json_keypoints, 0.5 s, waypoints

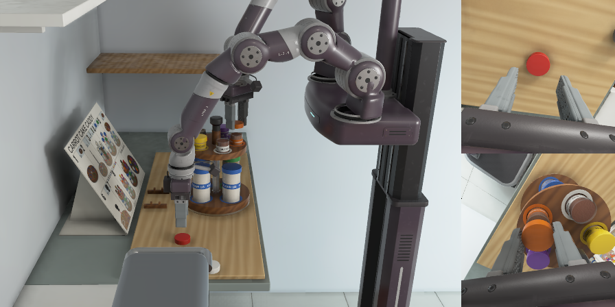R 364 -7 270, 0 1 -100, 70 72 1, 43. L 517 239 88, 1 0 -100, 2 100 0, 56. Base. Camera 436 1548 798, -3 -93 -37, -100 3 1
{"right": {"points": [363.9, -8.3, 389.8, 342.7, -29.3, 269.5, 386.2, 15.5, 270.2]}, "left": {"points": [516.4, 239.2, 207.7, 517.9, 277.1, 87.6, 516.6, 200.8, 87.8]}, "base": [0.0, 0.0, 0.000]}

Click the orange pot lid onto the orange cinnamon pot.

{"right": {"points": [363.3, -7.7, 379.5, 345.6, -25.1, 259.2, 382.1, 12.5, 259.8]}, "left": {"points": [516.7, 238.4, 207.2, 518.2, 276.5, 87.1, 516.9, 200.1, 87.2]}, "base": [-0.1, -0.1, 0.000]}
